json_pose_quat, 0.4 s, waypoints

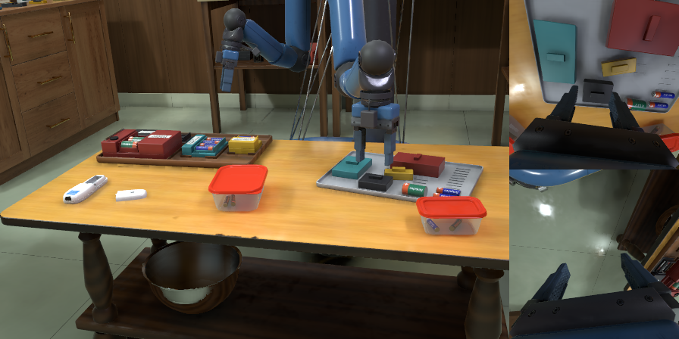R 388 -79 103, 25 11 -96, 11 98 14, 94. L 192 665 66, 3 6 -100, -67 74 2, 58. Base. Camera 712 1750 505, -20 -91 -36, -97 24 -6
{"right": {"position": [0.388, -0.079, 0.103], "rotation": [0.121, 0.063, 0.989, 0.064], "gripper": 0.094}, "left": {"position": [0.192, 0.665, 0.066], "rotation": [0.026, -0.357, 0.934, 0.020], "gripper": 0.058}, "base": [0.000, 0.000, 0.000]}

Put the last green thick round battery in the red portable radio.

{"right": {"position": [0.388, -0.079, 0.102]}, "left": {"position": [0.148, 0.766, 0.061], "rotation": [0.001, -0.352, 0.936, -0.001]}}
